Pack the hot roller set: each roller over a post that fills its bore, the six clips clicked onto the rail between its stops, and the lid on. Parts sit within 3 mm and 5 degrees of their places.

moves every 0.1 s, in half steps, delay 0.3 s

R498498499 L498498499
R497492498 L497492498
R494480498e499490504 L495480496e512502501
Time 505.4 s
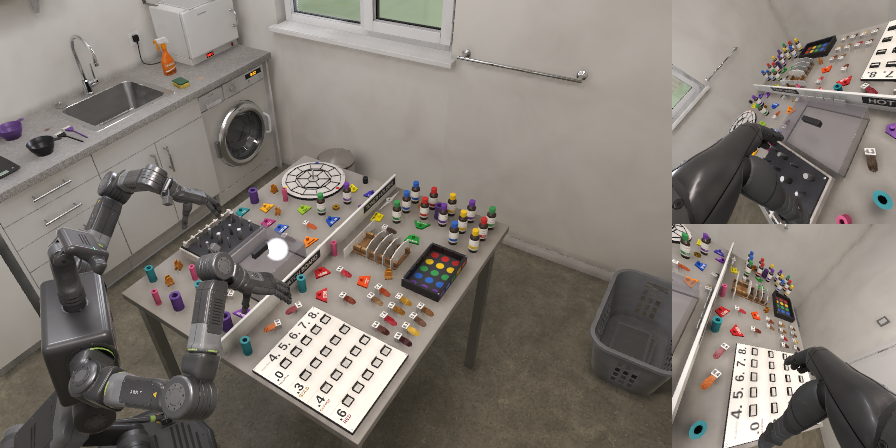C539 R435765493500600500590500543096t515488623i521606624m504606625r487607622l472604602e402756415 L372766587500600500410500457096t515512623i521394624m504394625r487393622l472396602e293752620

R494464498501500498500e496478505 L495466496501500498500e517496500
R494452498e494466505 L494454498e517484498
R497446498e492458507 L496446499e514474495
R498444499e491454506 L498444499e512470494
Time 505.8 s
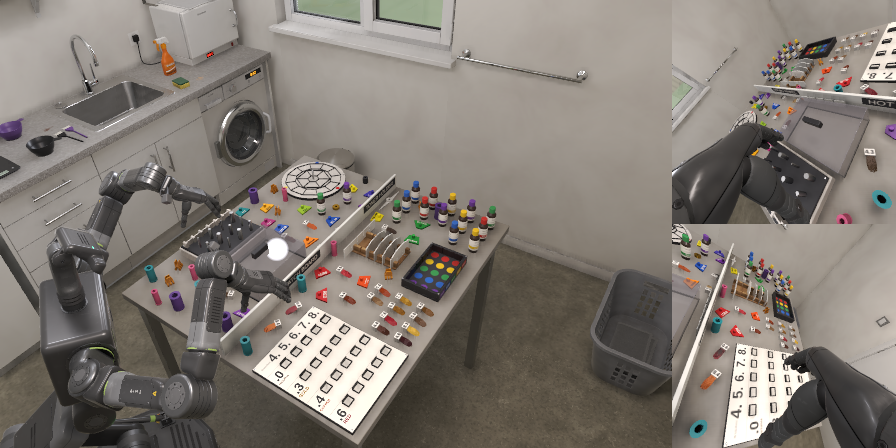C539 R435761493500600500590500543096t515488623i521606624m504606625r487607622l472604602e402754415 L372762587500600500409500457096t515512623i521394624m504394625r487393622l472396602e295751620

R500452500e492456504 L500452500e510470493
R500460500e492460501 L500458500e506470495
R500456500e492456501 L500456500e505466494
R498454499e492456501 L498454499e505466494
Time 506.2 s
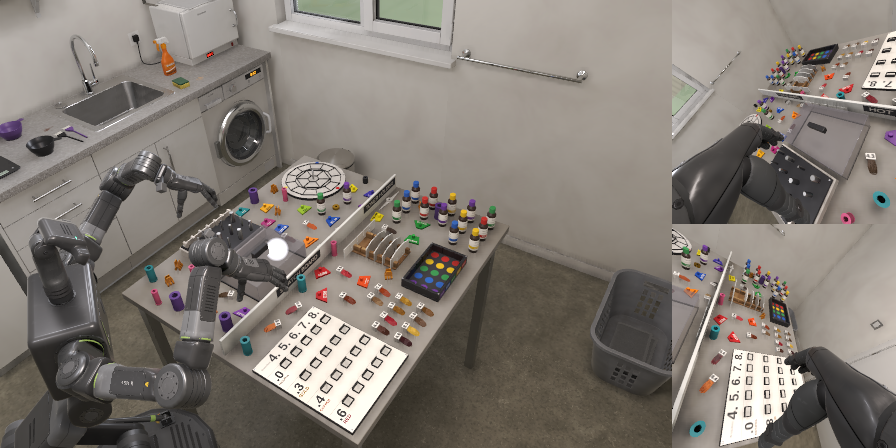C539 R434751492500600500590500543096t515488623i521606624m504606625r487607622l472604602e400746416 L371752587501600500409501457096t515512623i521394624m504394625r487393622l472396602e297747619

R498456499e493458502 L497456498e505468494
R498460499e493462502 L498460499e506470495
R500462500e494464501 L500462500e505472496
R500460500e494460501 L500460500e506470495
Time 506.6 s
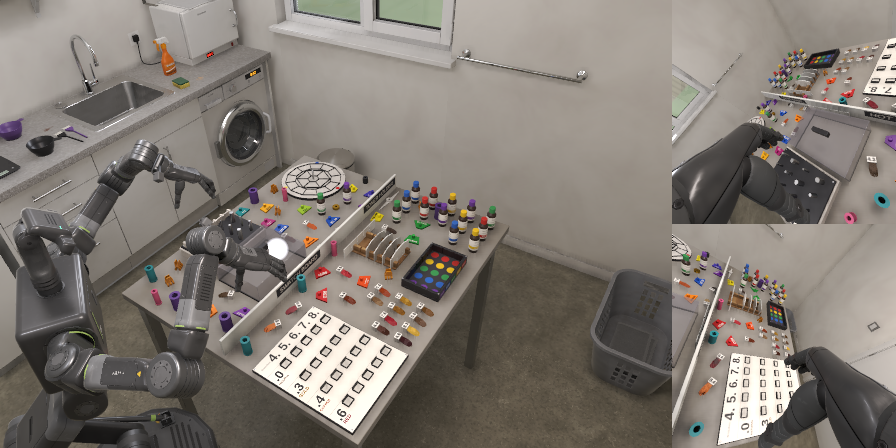C539 R435742492500600500590500543096t515488623i521606624m504606625r487607622l472604602e399737417 L371743587500600500410500457096t515512623i521394624m504394625r487393622l472396602e298740617

R498460499e494460501 L500458500e509472494
R498462499e496462502 L498462499e509476494
R498468499e497466500 L498468499e511480496
R500474500500500500500e498468499 L500474497e510484497
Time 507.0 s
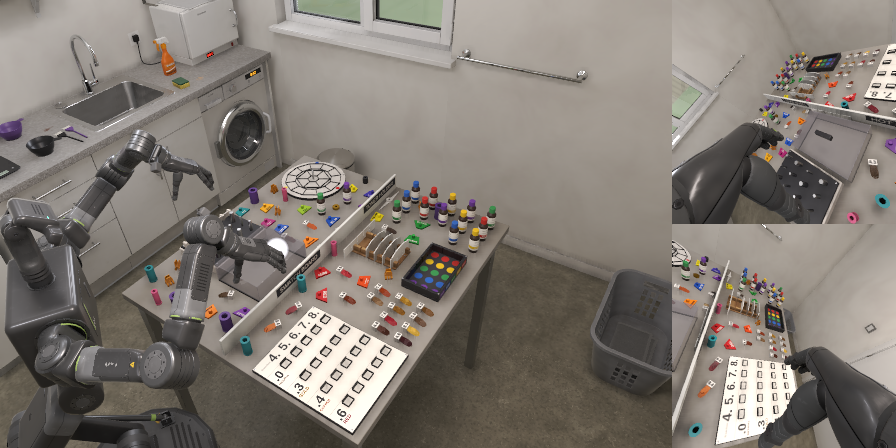C539 R435733493500600500590500543096t515488623i521606624m504606625r487607622l472604602e397727417 L372734587500600500410500457096t515512623i521394624m504394625r487393622l472396602e299732616

R500486500 L501486498e512496497
L498496499499500502500e510502497
L497500500e507504498
R497496498
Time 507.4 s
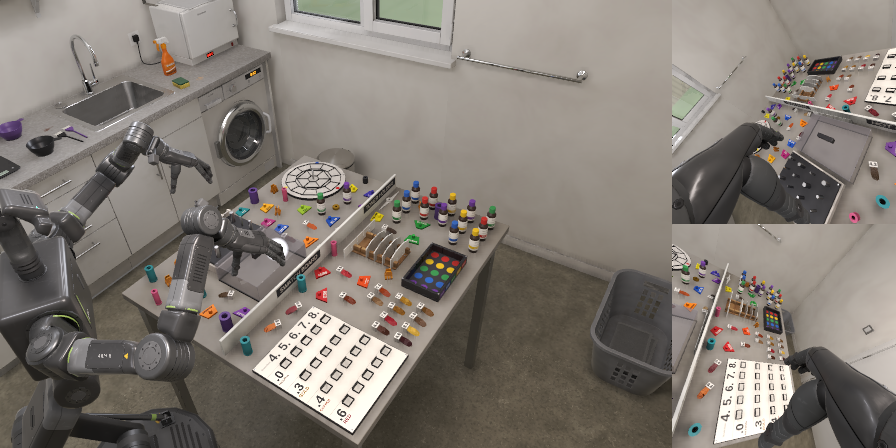C539 R435728493500600500590500543096t515488623i521606624m504606625r487607622l472604602e397722417 L372729587500600500410500457096t515512623i521394624m504394625r487393622l472396602e301729616

hold
hold
hold
Lr500504501
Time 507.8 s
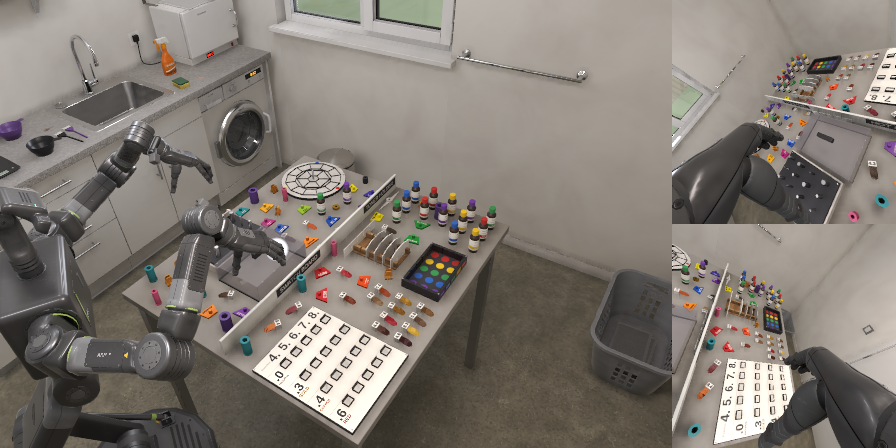C539 R436728493500600500590500543096t515488623i521606624m504606625r487607622l472604602e397721417 L372729587499600500410499457096t515512623i521394624m504394625r487393622l472396602e302730615

Li501500500m501500500r500524499l501512505
Li502500500m502500500r501558481l504543504
Li502500500r502560455l507563481
Lr503538450l506550456
Lr501511464l503523458
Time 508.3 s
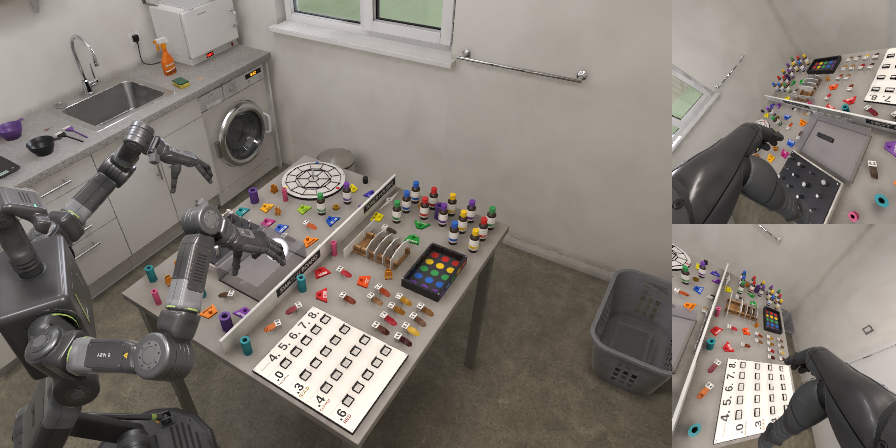C539 R435728493500600500590500543096t515488623i521606624m504606625r487607622l472604602e397721417 L372729587500600500410499457096t515512623i522395624m504394625r487409622l473403606e302730615

Lr501501486l500502475
Lr500500495l500499494
L500502493t500497501i501507501m500504500r500500498l500499496
L508516476501504498500t500491501i501512501m500509500e498492499
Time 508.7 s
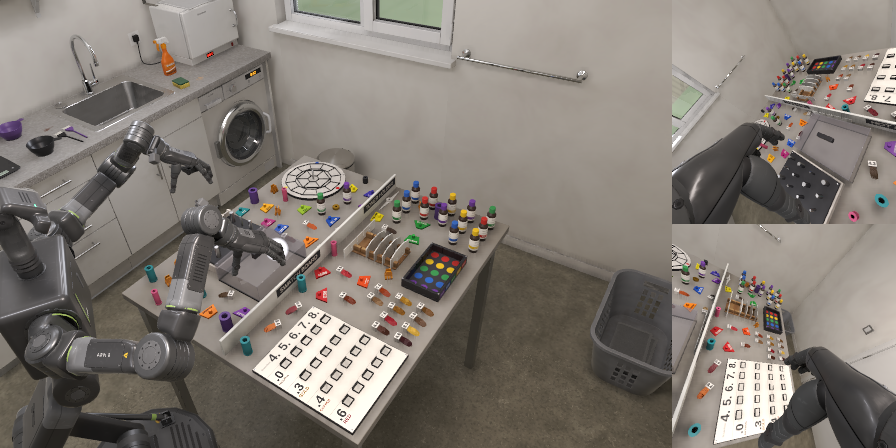C539 R435728493500600500590500543096t515488623i521606624m504606625r487607622l472604602e397721417 L372729587500600500410499457096t515512623i523394624m506394625r490460569l479462566e302730615

L518534456501506498500t500489501i500514501m500512500e496486499
L526548439500508500500t500488500i500512500m500512500l501500499e509490494
L531558428500510500500t500489500i500511500m500512500e527506490
L533564422500512500500t500488500i500511500m500512500
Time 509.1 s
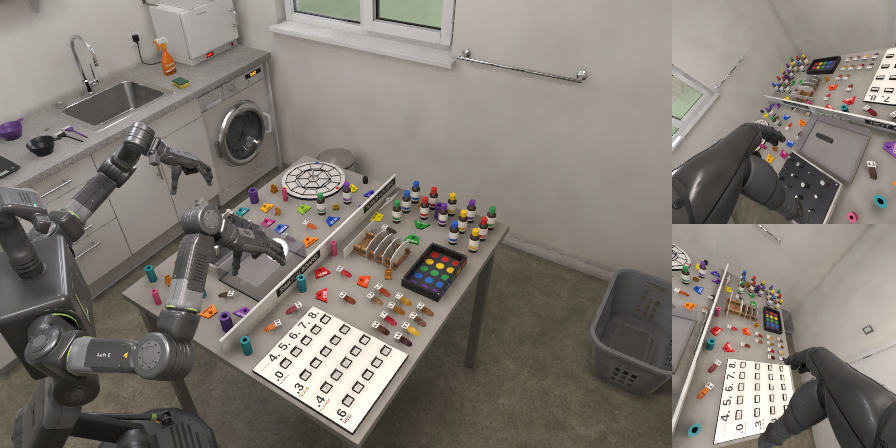C539 R435728493500600500590500543096t515488623i521606624m504606625r487607622l472604602e397721417 L373731585500600500409500458094t515509624i524402625m506398625r490460567l478461561e302730615

L534566421500512500500t500486500i500510500m500512500
L534566421500512500500i500505500m500506500
L533564422498510499500t500496500i500503500m500505500
L533566420498510499500t500497500m500503500
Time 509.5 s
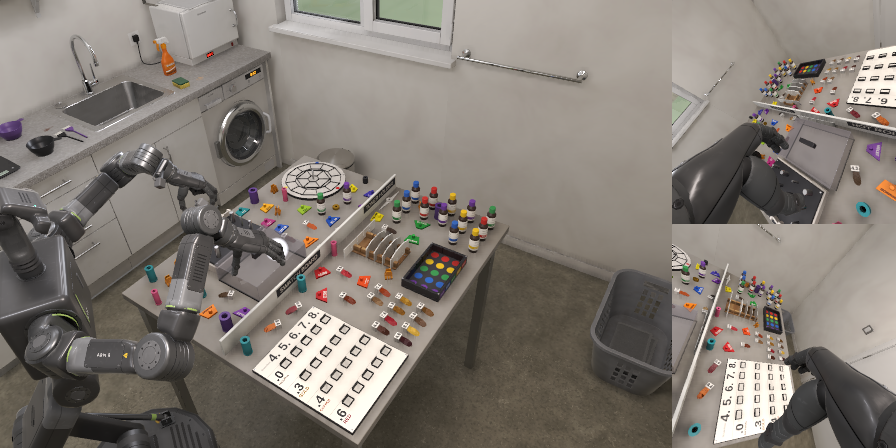C539 R435728493500600500590500543096t515488623i521606624m504606625r487607622l472604602e397721417 L379742572500600500407500464064t515494624i524417626m506413625r490460566l479461560e307730613

L534564421501510498500t500496499i500504499m500504499r500499499
L533564422501512498500t500501500i500501500m501501500e552526464
L533566422498512499500t499500500e549526462
L533566422498510499500t500501500
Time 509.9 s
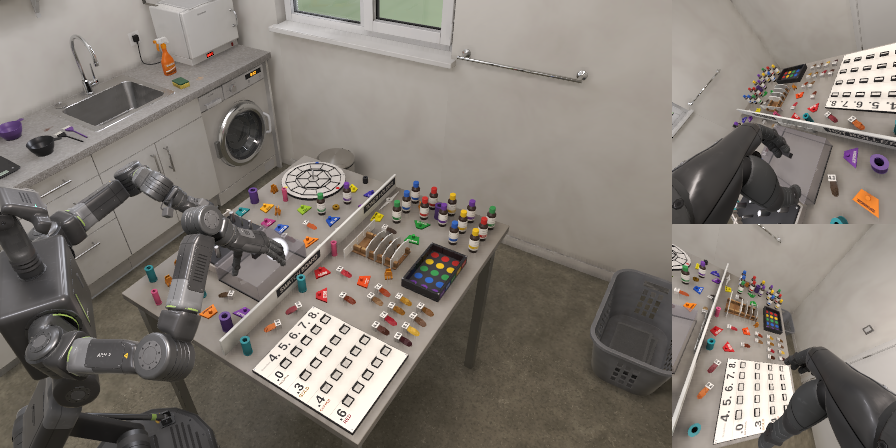C539 R435728493500600500590500543096t515488623i521606624m504606625r487607622l472604602e397721417 L387757555500600500404500472048t515485624i524423626m506422625r490460566l479461560e318736608

L535564424500510500500r500500501
L533566422500512500500
L533564422500512497500m500501500
L532564424500512497500
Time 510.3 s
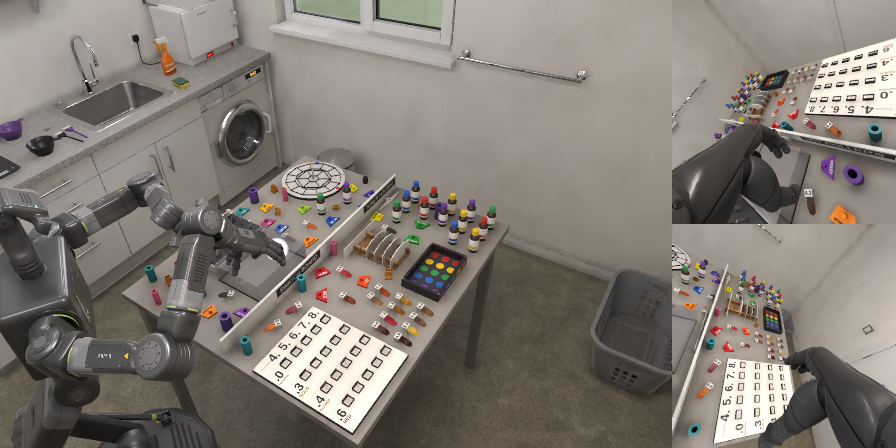C539 R435728492500600500590500543096t515488623i521606624m504606625r487607622l472604602e397721417 L394771539500600500402500480046t515484624i524424626m507423625r490459566l479461560e329742599

L533566422500510500500
L535566424500510500500e536530439
L533564425500510497500e531528438
L530560430500510497500e527528440
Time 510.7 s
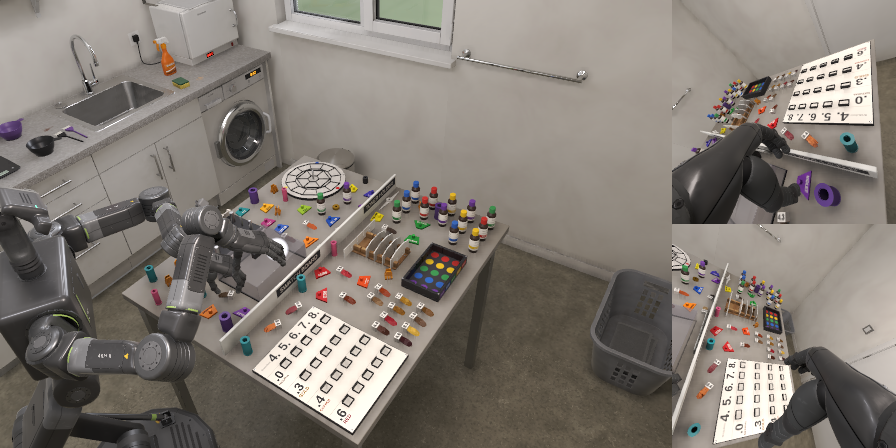C539 R436728492500600500590500543096t515488623i521606624m504606625r487607622l472604602e397721417 L402785522500600501401500488045t515483624i524424626m507423625r490460566l479461560e339749588

L525554436498510499500
L520542450498508499500
L514528465500506497500
L506514485
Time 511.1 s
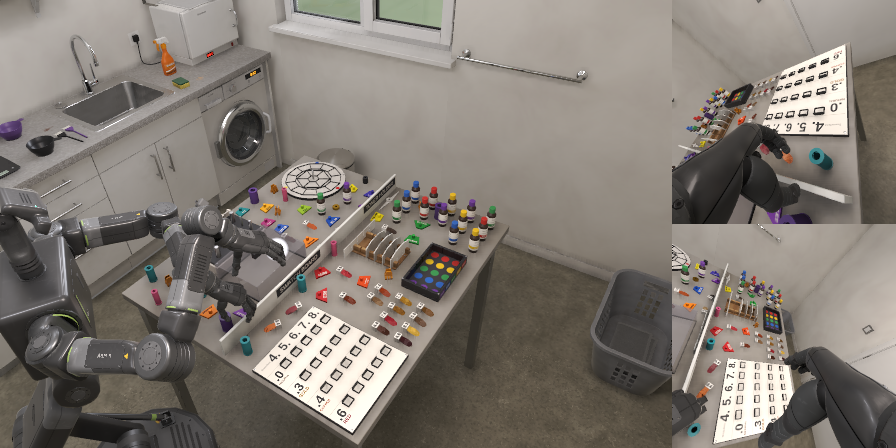C539 R436728492500600500590500543096t515488623i521606624m504606625r487607622l472604602e397721417 L409799506500600501400500495045t515483624i524424626m507423625r490460566l479461560e346755575

hold
hold
hold
L497496500
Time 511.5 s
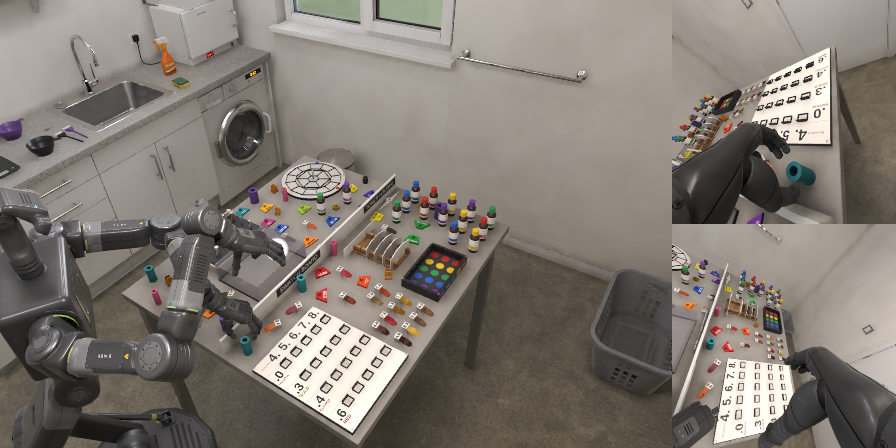C539 R436728492500600500590500543096t515488623i521606624m504606625r487607622l472604602e397721417 L413806498500600501400500500045t515483624i524424626m507423625r490460566l479461560e348759568

hold
L494494501
L494494501
hold
hold
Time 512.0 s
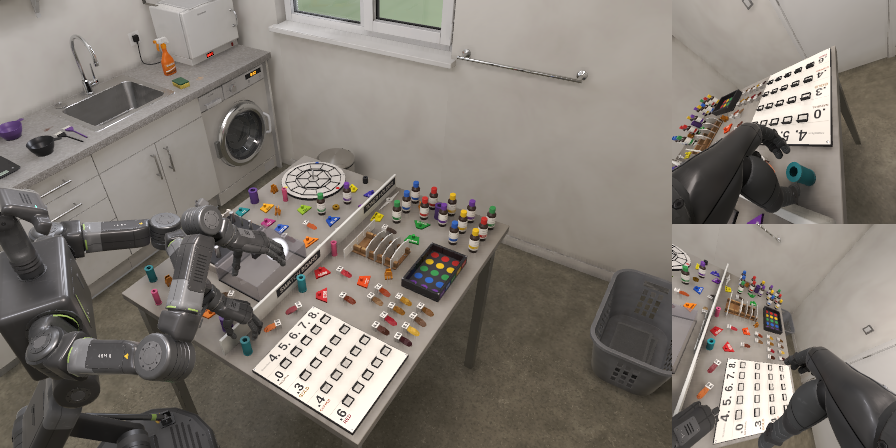C539 R436728492500600500590500543096t515488623i521606624m504606625r487607622l472604602e397721417 L413806499501600501400501500045t515483624i524424626m507423625r490460566l479461560e348759568

L496508502t500498501i500503500m500503500
L496520502t500492501i500509500m500508500
L498532503t500488500i500513500m500512500
L499534502t500488500i500512500m500512500
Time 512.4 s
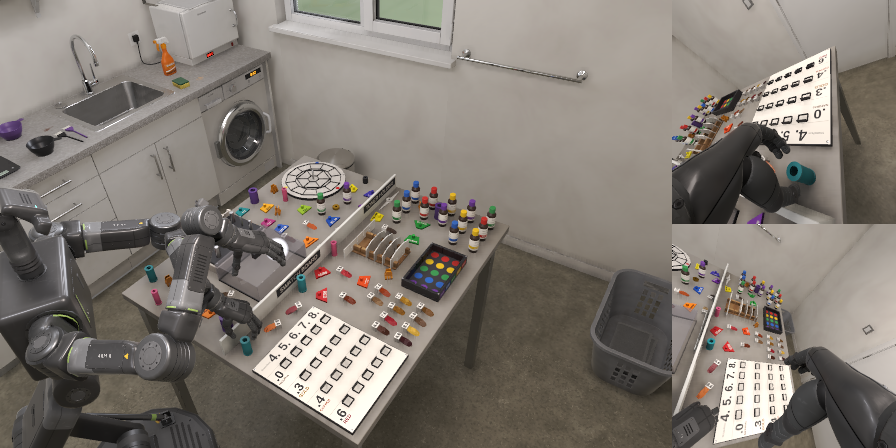C539 R436728492500600500590500543096t515488623i521606624m504606625r487607622l472604602e397721417 L413805499501600501400501500045t515483624i524424626m507424625r490460566l479461560e348759568

L497524500t500495500i500506500m500505500
Lt500500499i500502499m500501499
L496500502t500494498i499503499m499502499r500500499l500500499
Lt501487496i499505498m499506498r500500497l500500497
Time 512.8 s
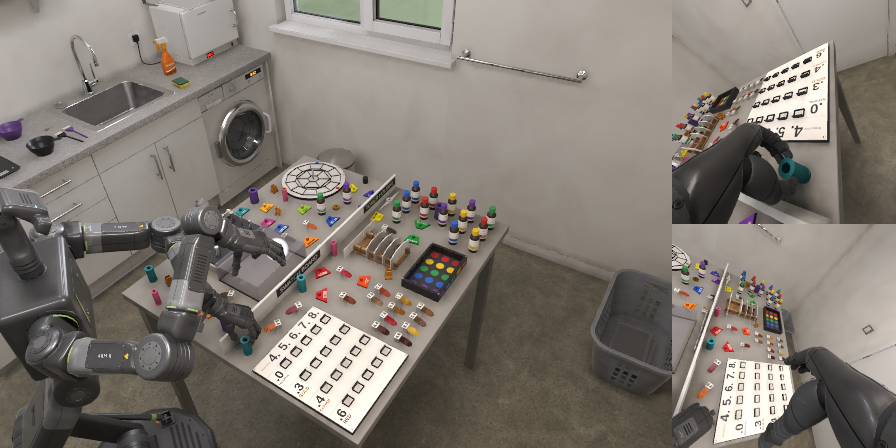C539 R436728492500600500590500543096t515488623i521606624m504606625r487607622l472604602e397721417 L413812499501600501400501500022t515473625i524437626m507436626r490460566l479461560e347763567

Lt501483495i499507498m499507497l501500497
L499494502t501485496m500507497r500500497
L499472502t501485496i499508498m500508497r500500497l501499497
L496444502e508466503
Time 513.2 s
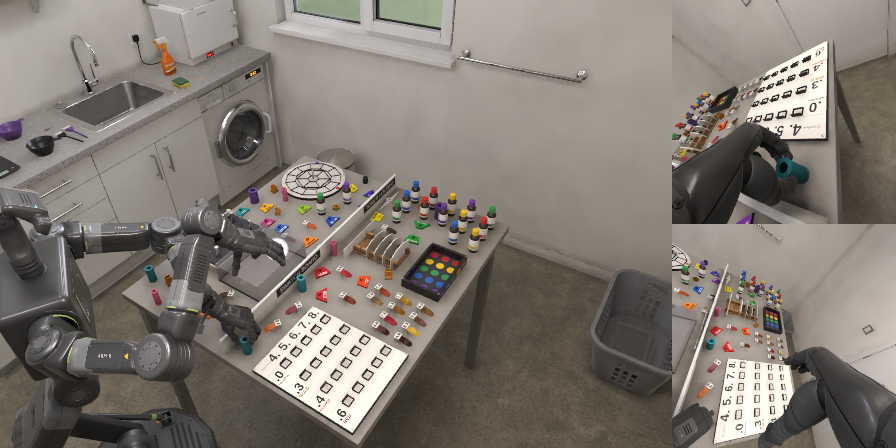C539 R436728492500600500590500543096t515488623i521606624m504606625r487607622l472604602e397721417 L413813499501600501400501500020t515471624i524437625m506436625r490460564l479461558e347763568

L489418512500496500500r500500497e506452512
L482404524500492500500r500500497l500500498e502448521
L469408544500486500500e493456532
L456420562500480500500r500499497l500500498e484462548
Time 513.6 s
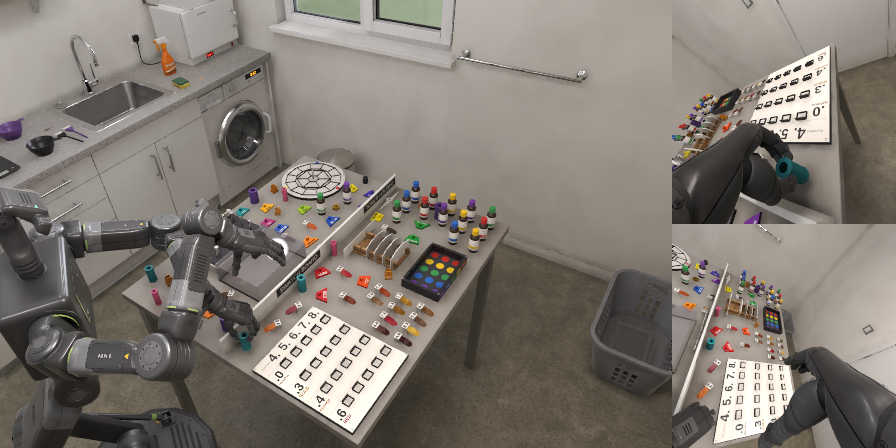C539 R436728492500600500590500543096t515488623i521606624m504606625r487607622l472604602e397721417 L412803500501600501400501499019t515471624i524438625m506436625r490460561l479460555e348758569

L447438578499474502500e475470556
L442454584499472502500
L439464589500470500500r500499499l500499499
L437474590502468501500
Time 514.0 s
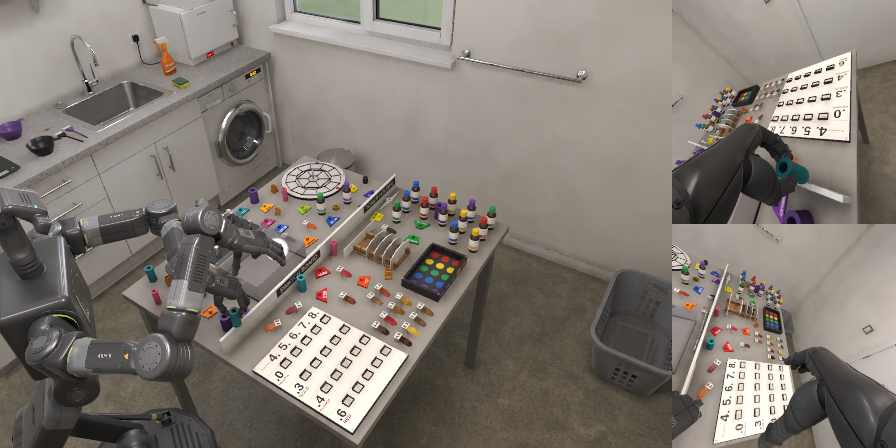C539 R436728492500600500590500543096t515488623i521606624m504606625r487607622l472604602e397721417 L406788509501600501401501488019t515471624i524438625m506436625r490459558l479460553e346751575

L436482592502468501500
L438488593500468500500r499499499l500499499e446478565
L438494593499468502500e439462569
L435494596500468503500e433452567
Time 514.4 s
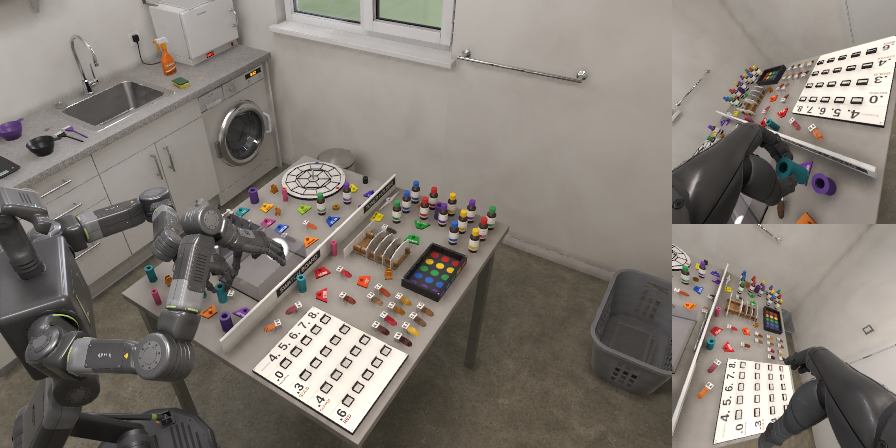C539 R436728492500600500590500543096t515488623i521606624m504606625r487607622l472604602e397721417 L392781530501600500407501464019t515471624i524438625m506436625r490458557l478459551e336748592

L434496595502468501500e430460557
L436496592502468501500e426460552
L436498592500468500500e419474552
L437504590499470502500e419496545
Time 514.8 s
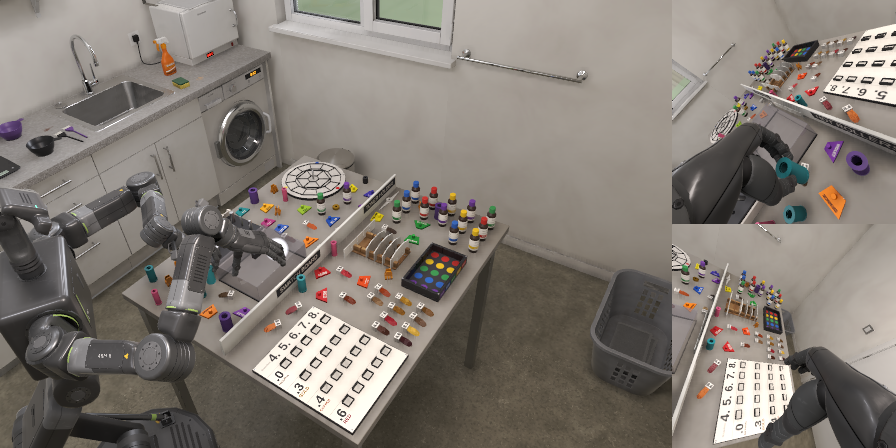C539 R436729492500600500590500543096t515488623i521606624m504606625r487607622l472604602e397721417 L381780547501600500416501446019t515471624i524438625m506436625r490458556l478458551e326742602

L441500586499472502500e418500539
L447492580500474500500
L458490563502478501500
L468488543502484501500
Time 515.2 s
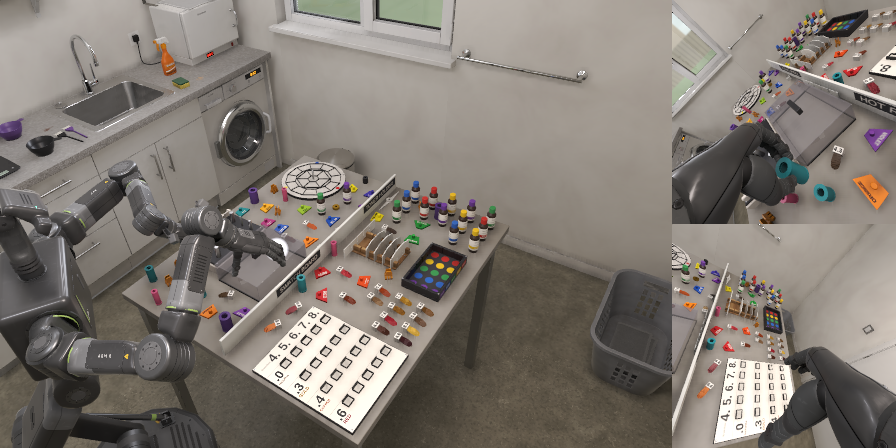C539 R435728493500600500590500543096t515488623i521606624m504606625r487607622l472604602e397722417 L367781568501600500432500427019t515471624i524438625m506436625r490458556l478458551e305737615

L483488522
hold
hold
hold
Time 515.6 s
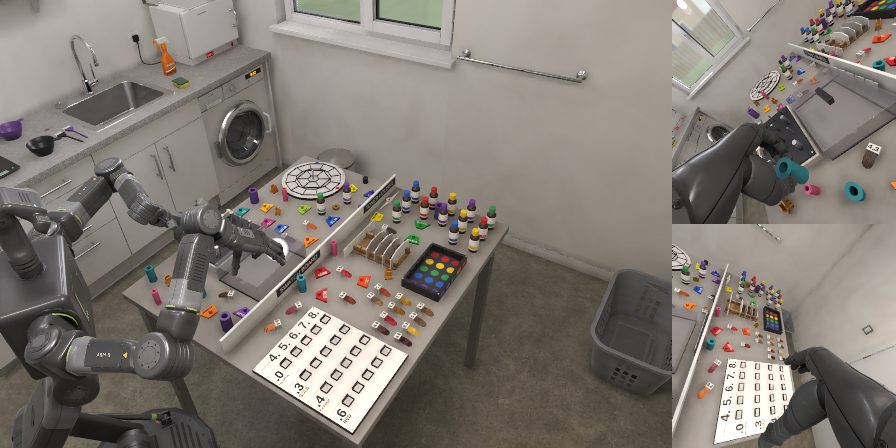C539 R435728493500600500590500543096t515488623i521606624m504606625r487607622l472604602e397721417 L360779578501600500441501420019t515471624i524438625m506436625r490458556l478458551e294737619

hold
hold
hold
hold
hold
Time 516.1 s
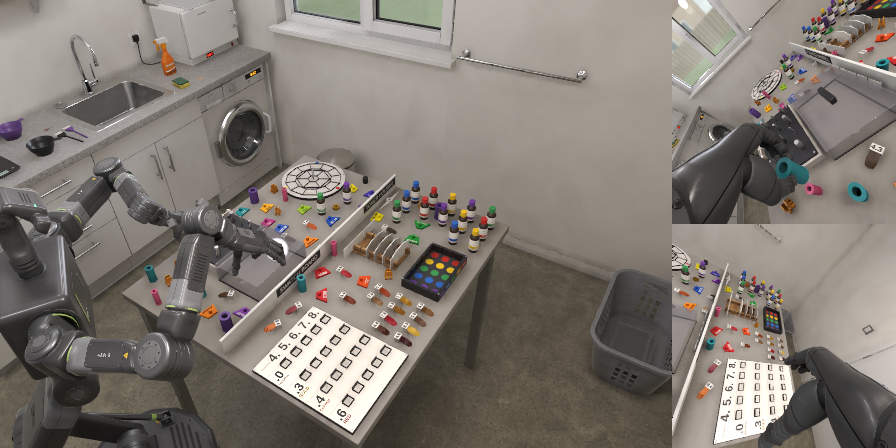C539 R435728493500600500590500543096t515488623i521606624m504606625r487607622l472604602e397721417 L360779578500600500440501420019t515471624i524438625m506436625r490458556l478458551e295737619

L498498499500498500500 B497502497
B487508490
B473517481
B461524473
L482494502 B455529468
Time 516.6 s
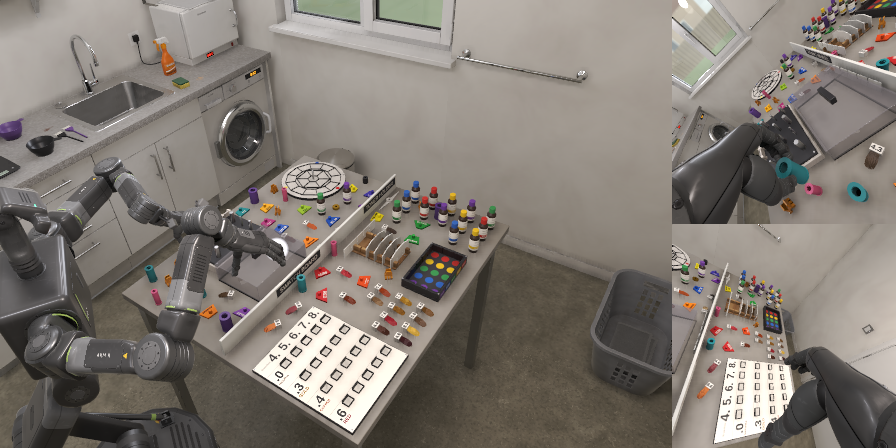C539 R435729491499600500591501542096t515488623i521606624m504606625r487607622l472604602e393721416 L360779578500600500440500420019t515471624i524438625m506436625r490458556l478458551e294737619

B455529468
B459526471
B470518478
L515504497 B484510487
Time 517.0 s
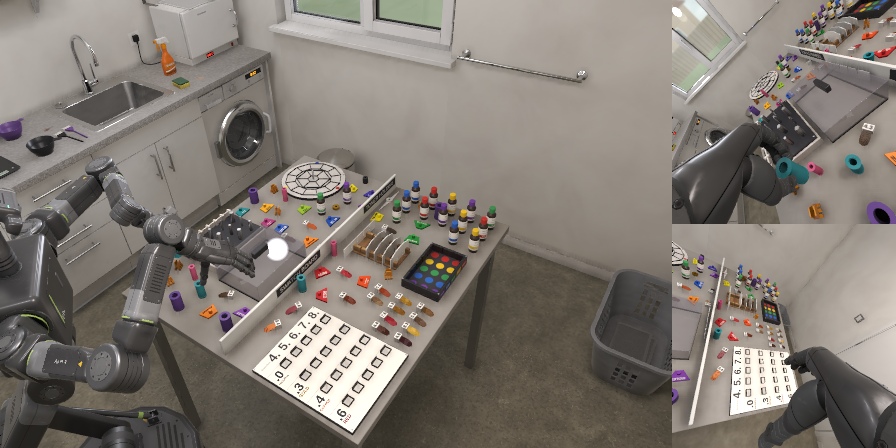C539 R410727481501600500594499533096t515488623i521606624m504606625r487607622l472604602e365721410 L344778574501600501433501425019t515471624i524438625m506436625r490458556l478458551e284737621

B495506494
B496510493
B489521486
B482533477
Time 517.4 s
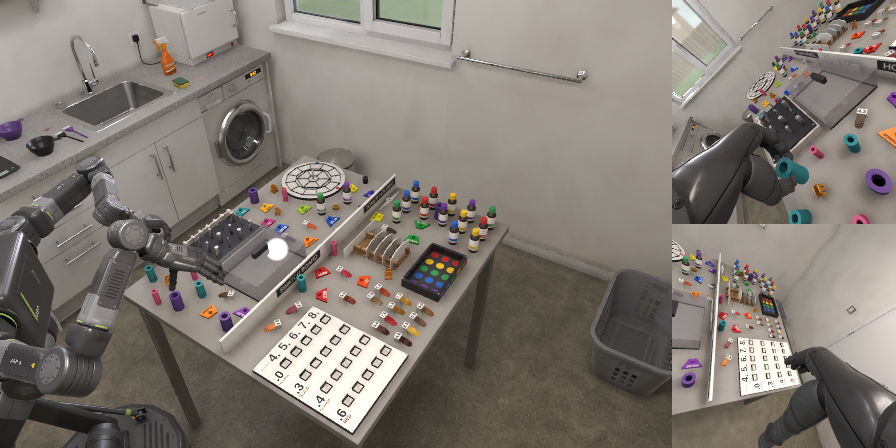C539 R400728478500600500596500529096t515488623i521606624m504606625r487607622l472604602e351721409 L338779573501600500430501429019t515471624i524438625m506436625r490458556l478458551e281737623

B476544470
B473551466
B471555463
B470557461
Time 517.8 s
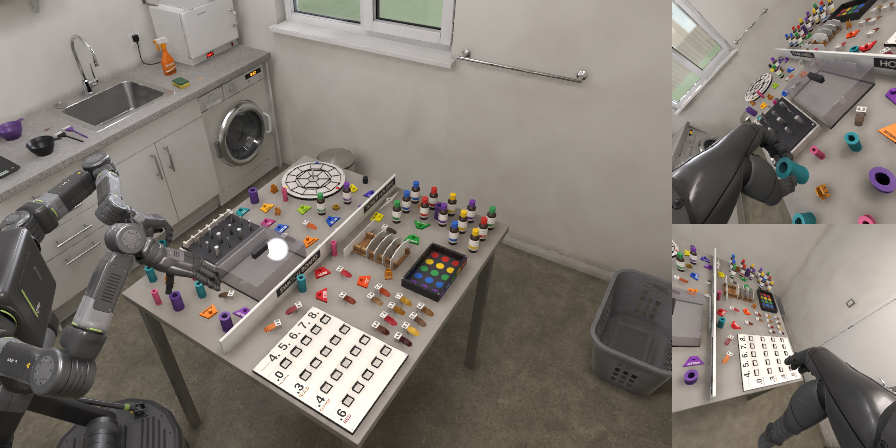C539 R390728479500600500597500523096t515488623i521606624m504606625r487607622l472604602e336721414 L334779578500600501426501433019t515471624i524438625m506436625r490458556l478458551e278737632

B472554462
B474550465
B477545468
B481537474
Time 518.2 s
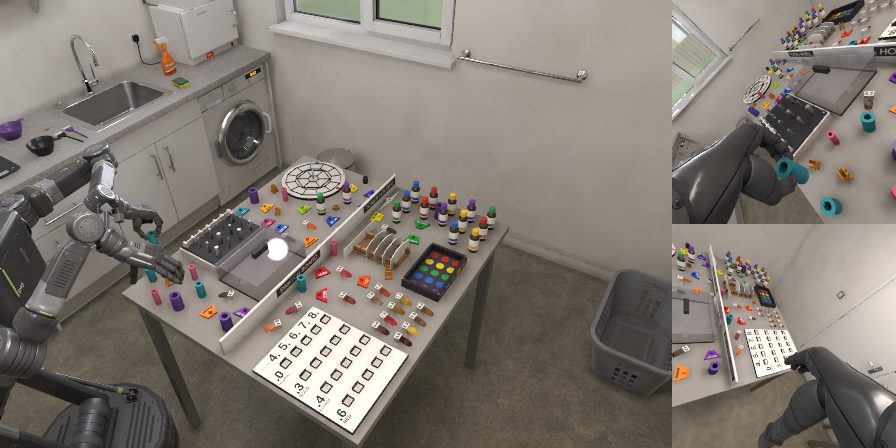C539 R368728485500600500599500512096t515488623i521606624m504606625r487607622l472604602e308721425 L324779590500600500419501442019t515471624i524438625m506436625r490458556l478458551e276737648

B486527481
B491516489
B497507495
B500506497
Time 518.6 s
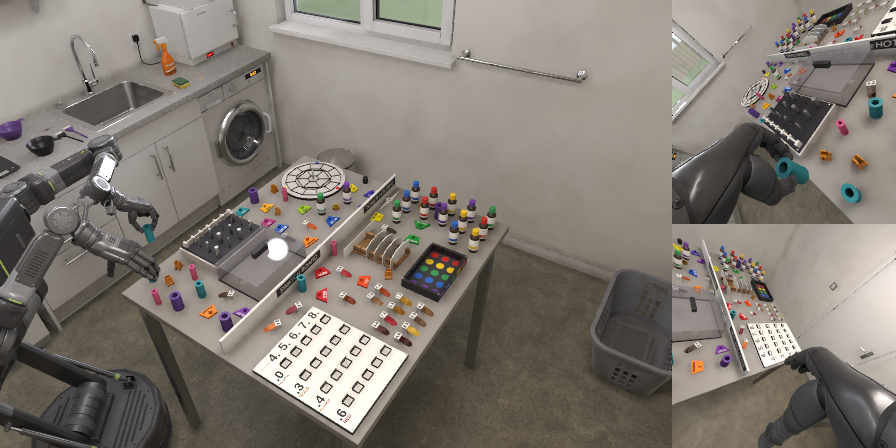C539 R355728490500600500600500504096t515488623i521606624m504606625r487607622l472604602e292721433 L319779598501600500414501448019t515471624i524438625m506436625r490458556l478458551e275737658

B500513495
B500524490
B500534486
B500542483
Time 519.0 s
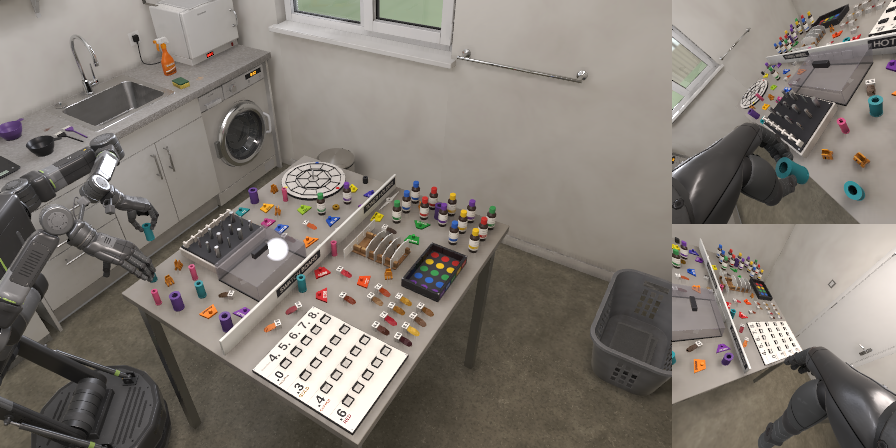C539 R353729489500600501600500502096t515488623i521606624m504606625r487607622l472604602e287721436 L319779598500600501413501450019t515471624i524438625m506436625r490458556l478458551e276737662

B499548480
B500553477
Lt500485496i498508497r500499500 B500557475
B501561474
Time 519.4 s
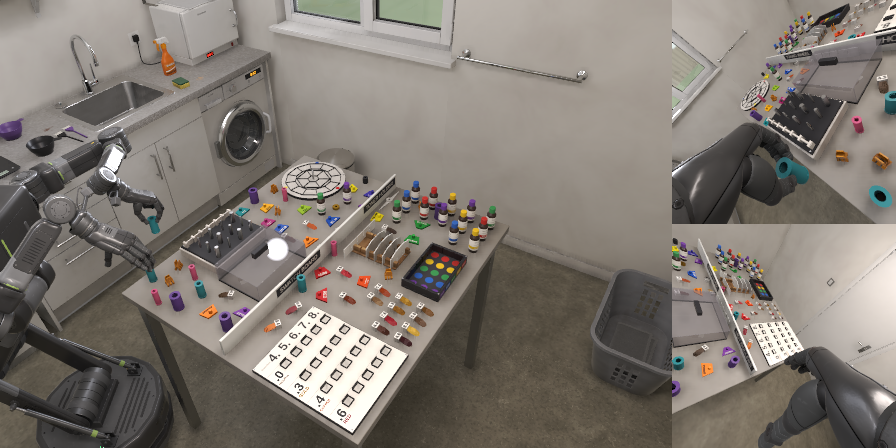C539 R350728501500600500600500498096t515488623i521606624m504606625r487607622l472604602e283721448 L321779611500600500411501454019t515471624i524438625m506436625r490458556l478458551e279737674

B501563473
B501564473
B500563473
B500561474
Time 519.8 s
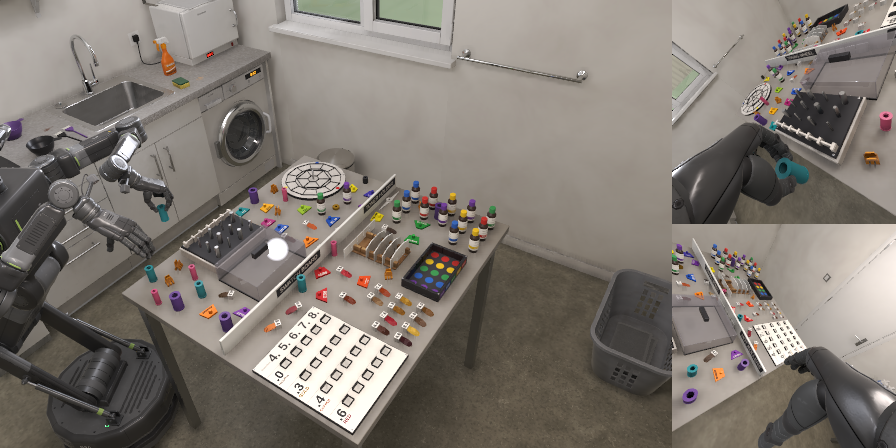C539 R346728517500600500599500489096t515488623i521606624m504606625r487607622l472604602e274721473 L326779629500600501408501462019t514471624i523439625m506436625r490457556l478458551e292737698

B500559475
B501553477
B501547479
B500541482
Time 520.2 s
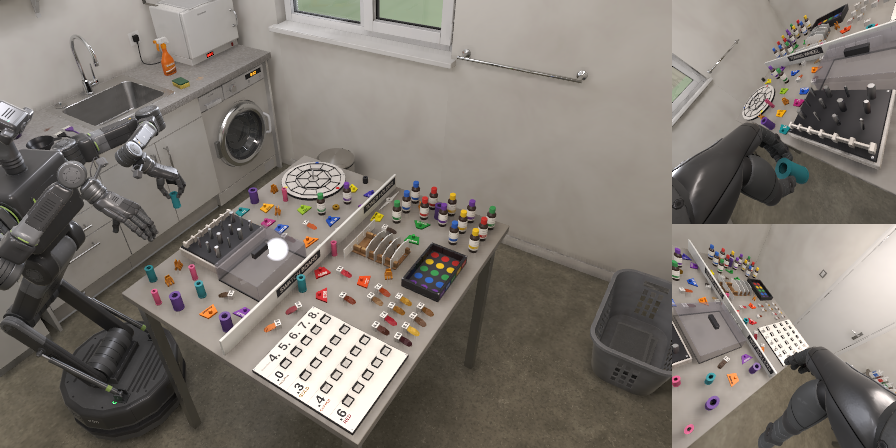C539 R344728533500600500598500482096t515488623i521606624m504606625r487607622l472604602e269721491 L332779646500600500405500468019t514472624i523439625m506436625r490457556l478458551e301737714

B499534486
B500526489
B500517493
B500508496
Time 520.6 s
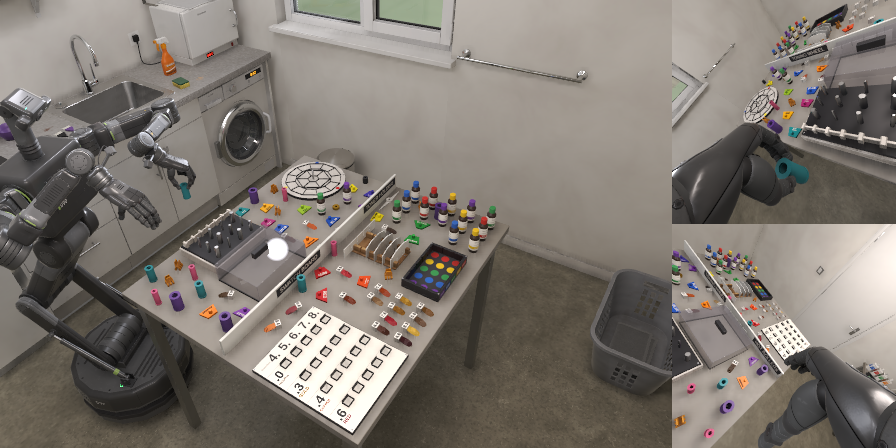C539 R343728547500600500597500476096t515488623i521606624m504606625r487607622l472604602e265721512 L338779661500600500403500474019t514472624i523439625m506436625r490457556l478458551e313737732

hold
hold
Lt503484496i499507498
hold
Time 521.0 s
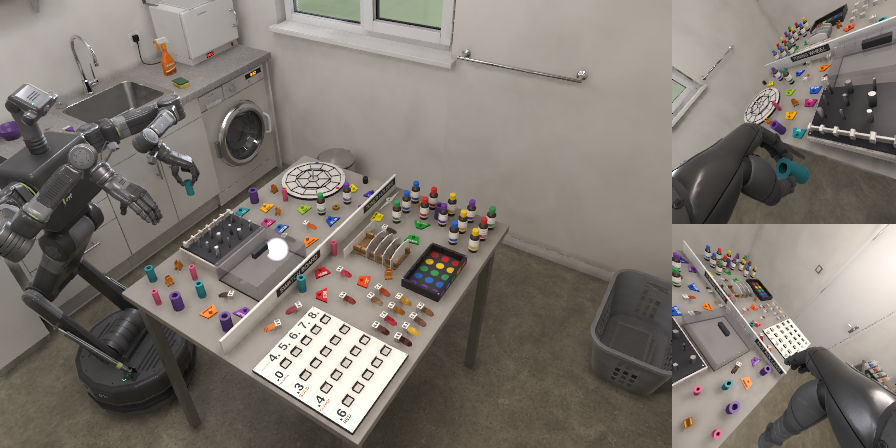C539 R343728550500600500597500475096t515488623i521606624m504606625r487607622l472604602e264721516 L340779664500600500403500476019t514472624i523439625m506436625r490457556l478458551e316737736

hold
hold
hold
hold
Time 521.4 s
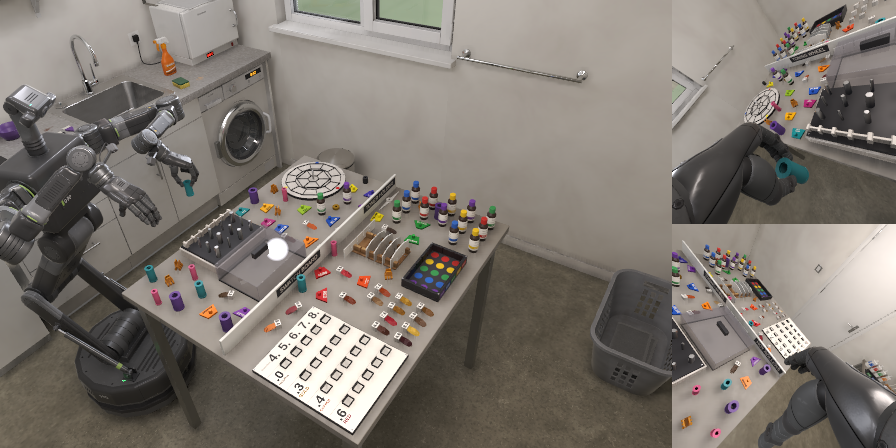C539 R342728549500600500597500475096t515488623i521606624m504606625r487607622l472604602e264721516 L339779663501600500403501476019t515471624i523438625m506436625r490457556l478458551e315737736

hold
hold
hold
Rr500497501
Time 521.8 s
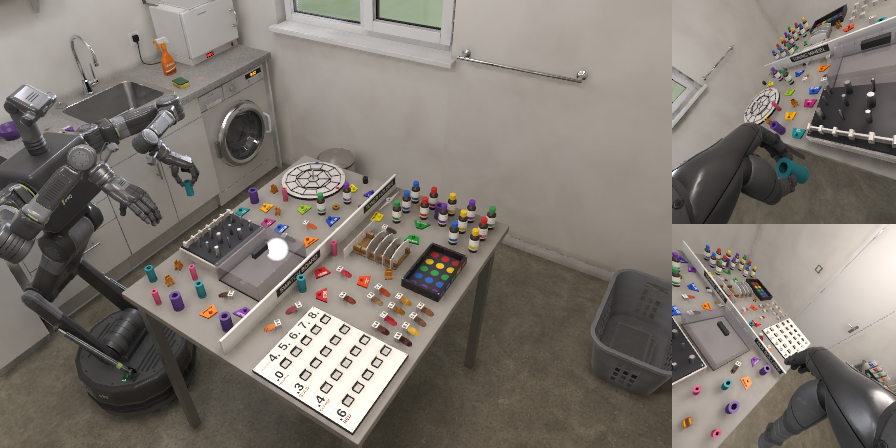C539 R343728549500600500597500475096t515488623i521606624m504606625r487607622l472604602e264721516 L340779663500600500403500476019t515471624i523438625m506436625r490457556l478458551e315737736

Ri501500500m501500500r500476499l501488505
Ri502500500m502500500r501442481l505457504
Rr502440455l507437481
Ri502500500r502462451l505450456
Rr501489467l503477458
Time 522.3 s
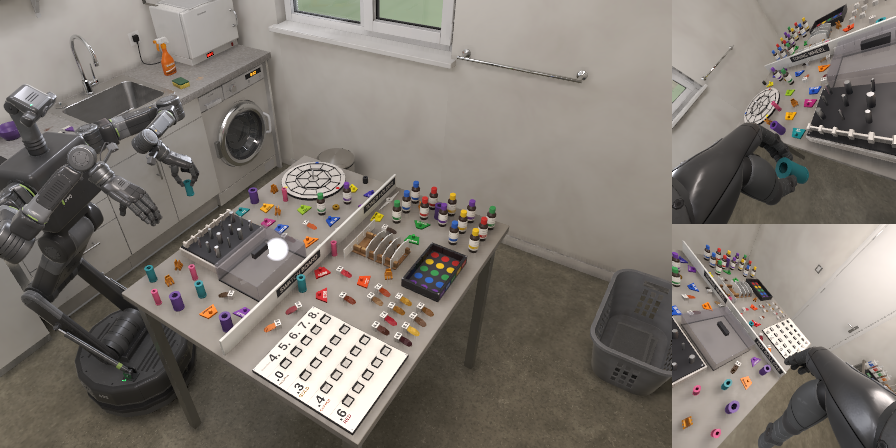C539 R342728549500600500597500475096t515488623i522606624m504606625r487591622l473597606e264721516 L340779663500600500403500476019t515471624i523438625m506436625r490457556l478458551e316737736

Rr501499488
Rl500501491
R496504500t500503501i500493501m500496500r500500495l500501495 L500492498
R492522502t500509501i500488501m500491500 L506476494e502476492
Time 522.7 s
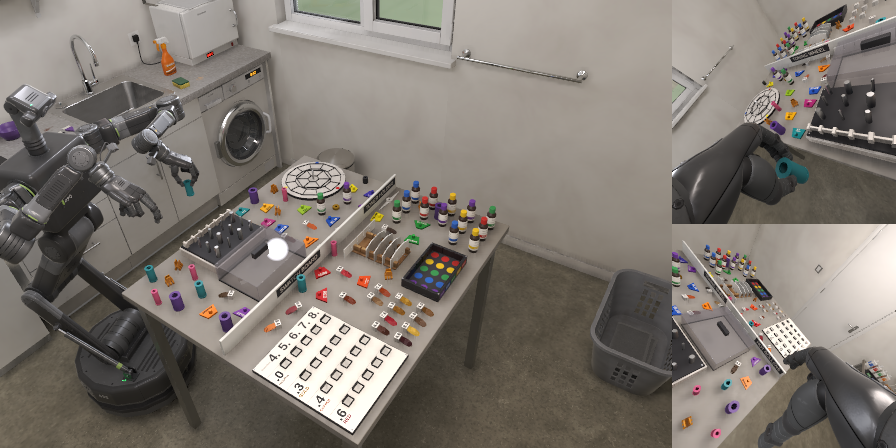C539 R342728549500600500597500475096t515488623i524605624m506606625r489540572l478538566e264721516 L340779663500600500403500476019t515471624i523438625m506436625r490457556l478458551e316737736

R490542503500502500500t500511501i500486500m500488500r500500497 L519466483e507462482
R486560503t500512500i500488500m500488500 L540476464t501485495e518472467
R484572501500502500500t500511500i500488500m500488500 L559494447
R484576501500502500500t500512500i500487500m500488500 L569508438500498500500
